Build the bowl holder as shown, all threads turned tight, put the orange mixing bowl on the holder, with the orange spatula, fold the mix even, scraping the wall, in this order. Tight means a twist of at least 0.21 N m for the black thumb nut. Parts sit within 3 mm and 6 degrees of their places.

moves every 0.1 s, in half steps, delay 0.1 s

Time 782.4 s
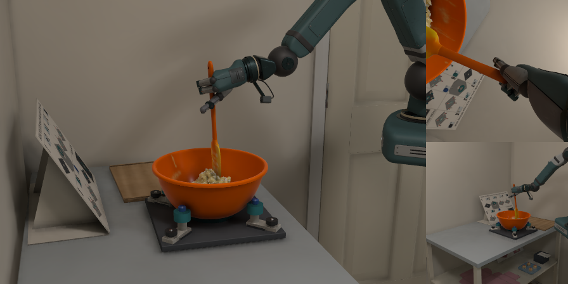C516 R486567592412529538459493409000t566596578i523545556m505545554e607491615

hold
hold
hold
hold
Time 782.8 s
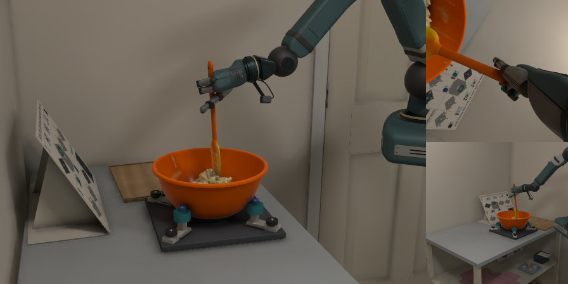C516 R486567592412528538459493409000t566596578i523545556m505545554e607491616

hold
hold
hold
hold
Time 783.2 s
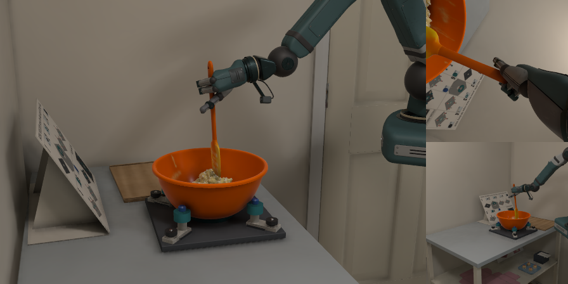C516 R486567592412528538459493409000t566596578i523545556m505545554e607491616

hold
hold
hold
hold
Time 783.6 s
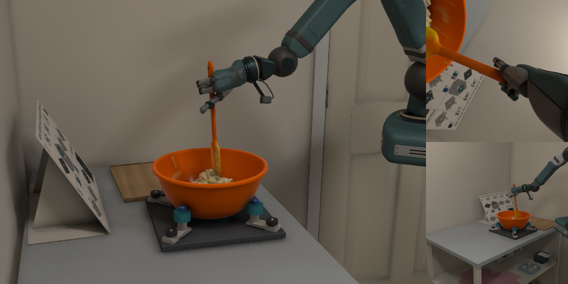C516 R486567592412528538459493409000t566596578i523545556m505545554e607491616

hold
hold
hold
hold
